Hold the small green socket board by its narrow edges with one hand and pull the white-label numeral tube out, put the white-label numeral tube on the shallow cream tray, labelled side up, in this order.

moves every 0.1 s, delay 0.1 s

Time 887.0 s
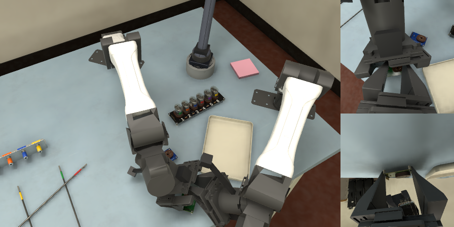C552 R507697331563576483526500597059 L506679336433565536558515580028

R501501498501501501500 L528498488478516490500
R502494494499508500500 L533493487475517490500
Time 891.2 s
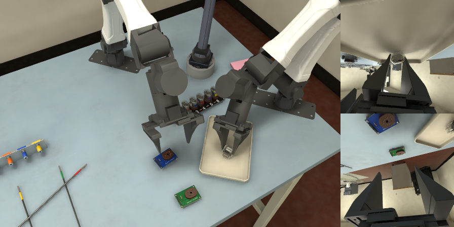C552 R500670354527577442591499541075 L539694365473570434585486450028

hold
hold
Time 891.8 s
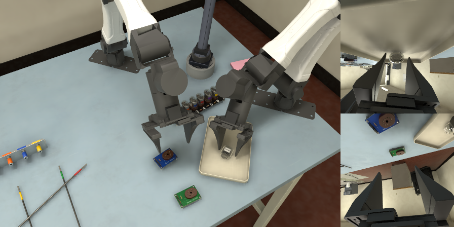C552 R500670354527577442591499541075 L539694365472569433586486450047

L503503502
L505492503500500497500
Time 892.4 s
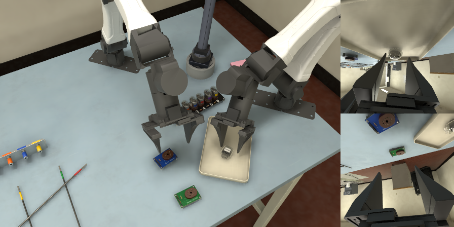C552 R500670354527577442591499541075 L540689366473570434585485450047

L511445515499497500500
L511453518500498499500
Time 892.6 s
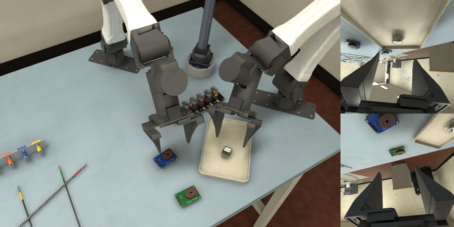C552 R500670354527577442591499541075 L539680366471568432586488451075

L510461517500499498500
L510474512
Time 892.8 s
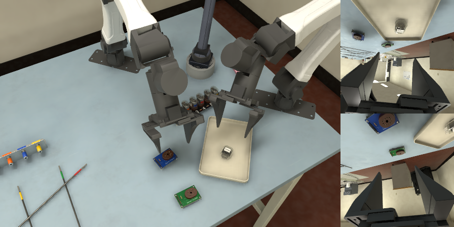C552 R500670354527577442591499541075 L539672369469567432586489450075

hold
L509494504
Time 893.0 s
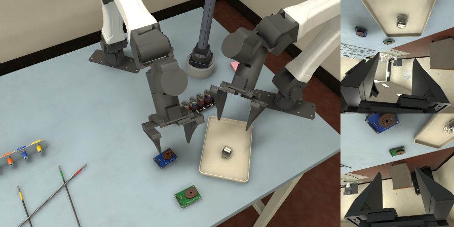C552 R500670354527577442591499541075 L539668371469567432586489450075

hold
hold
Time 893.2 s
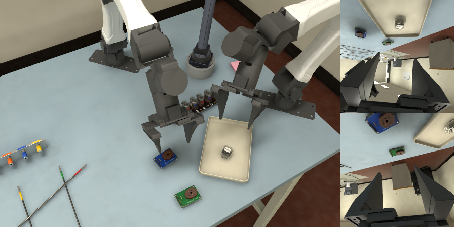C552 R500670354527577442591499541075 L540668371471568433586487450075

hold
L501494500499499501500
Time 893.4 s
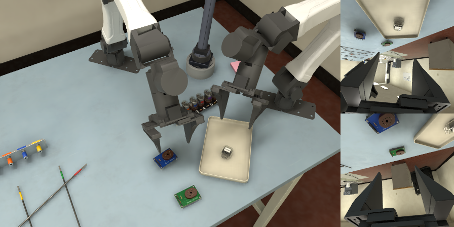C552 R500670354527577442591499541075 L541669372472569433586487451075

hold
hold
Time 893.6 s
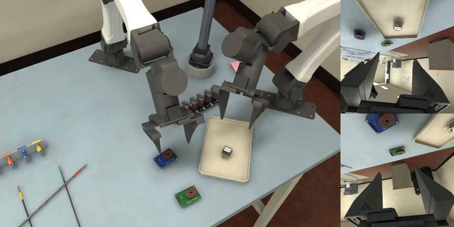C552 R500670354527577442591499541075 L541669372472569433586487451075

hold
hold
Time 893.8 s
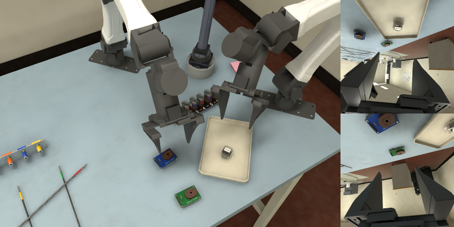C552 R500670354527577442591499541075 L541669372472569433586486451075

hold
hold
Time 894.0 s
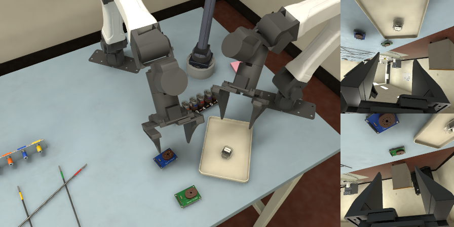C552 R500670354527577442591499541075 L541669372472569433586486451075

hold
hold
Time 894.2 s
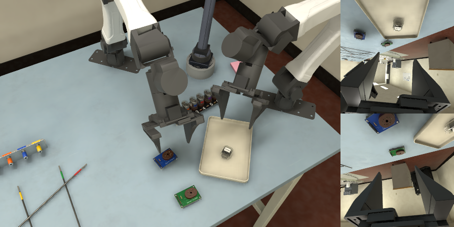C552 R500670354527577442591499541075 L541669372472569433586486451075

done
